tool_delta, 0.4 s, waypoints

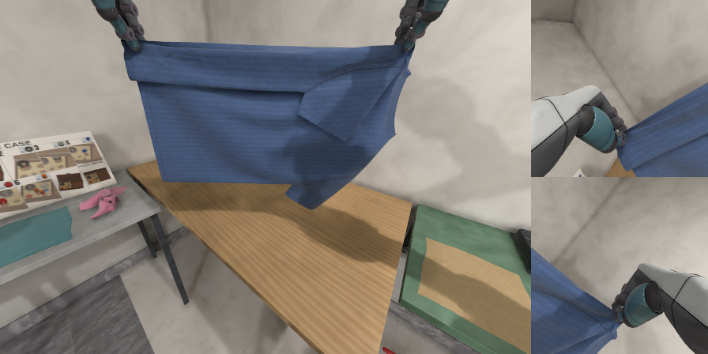R 314 -89 492, 9 82 57, -9 -57 82, 0, tips 21 47 154, 30 63 155, 6 61 155. L -286 -88 480, -1 82 57, 1 57 -82, 0, tips 22 -46 153, 30 -64 155, 6 -61 153. Base. Head 0 28. Camera 489, 0 47 88, 100 0 0

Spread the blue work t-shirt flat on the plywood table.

R500500499500500500500t502518494i499489496m501494497 L500500499t503469487i498523490m501507496 B514543469
